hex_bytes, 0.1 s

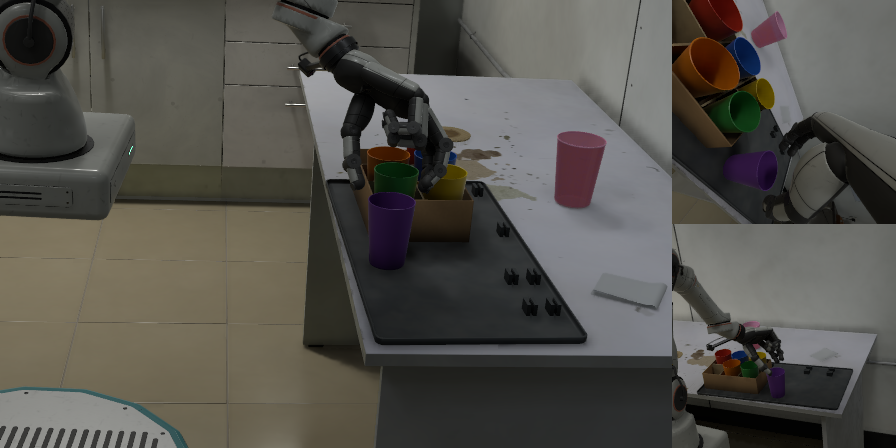R 122 595 1591, 7 83 -56, 99 0 12, 83, tips 21 14 176, 34 119 178, 9 119 178, -14 57 94, -30 55 85. Camera 739, 2 39 92, 100 -6 0

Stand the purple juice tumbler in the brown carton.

8457FE861800800800625800800800800800800800800800800800800800800800
